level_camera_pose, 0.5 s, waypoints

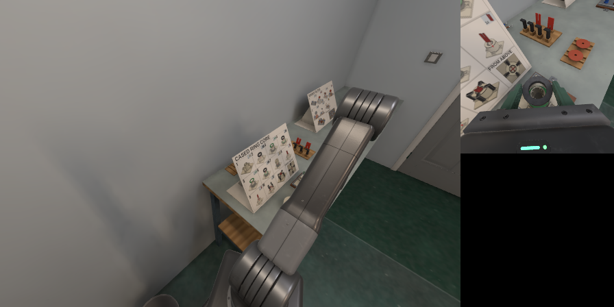R 423 693 660, 4 66 75, 100 1 -6, 62. Base. Camera 790, 0 64 77, 100 0 0
R606673415504566575600501494062 B500500500

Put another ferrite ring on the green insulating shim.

R606676415503566575600500496050
